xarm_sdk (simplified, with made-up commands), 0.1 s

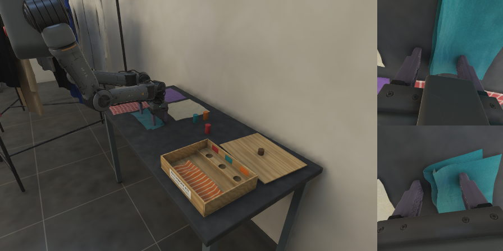R 479 -86 773, 0 0 -100, -100 -1 0, 64. L 477 96 774, 0 0 -100, -100 -2 0, 65. Base. Camera -23 -1171 1402, 48 73 -48, 84 -54 1
right.set_servo_cartesian([478.7, -85.7, 773.4, 179.7, 0.0, -89.3])
right.set_gripper_position(582)
left.set_servo_cartesian([476.6, 95.9, 773.6, 179.9, 0.0, -89.1])
left.set_gripper_position(583)
base.move(0.0, 0.0, 0.0)

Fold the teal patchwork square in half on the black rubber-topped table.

right.set_servo_cartesian([485.8, -89.2, 771.4, 180.1, 0.0, -89.3])
right.set_gripper_position(578)
left.set_servo_cartesian([482.9, 93.0, 772.6, 180.2, -0.1, -89.1])
left.set_gripper_position(578)
